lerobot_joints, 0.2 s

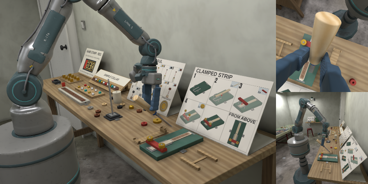R joints 30 28 111 -13 52 -12, 411 -266 998, -23 -6 -97, 15 98 -10, 30. Torso joints 229. Camera -395 -1073 1434, 65 69 -30, 71 -70 -9
{"j1.pos": 29.8, "j2.pos": 27.9, "j3.pos": 110.7, "j4.pos": -12.5, "j5.pos": 51.6, "j6.pos": -11.8, "grip.pos": 33, "t1.pos": 228.8}

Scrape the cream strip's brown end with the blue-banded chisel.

{"j1.pos": 31.2, "j2.pos": 36.7, "j3.pos": 94.7, "j4.pos": -11.9, "j5.pos": 73.1, "j6.pos": -14.1, "grip.pos": 20, "t1.pos": 228.7}
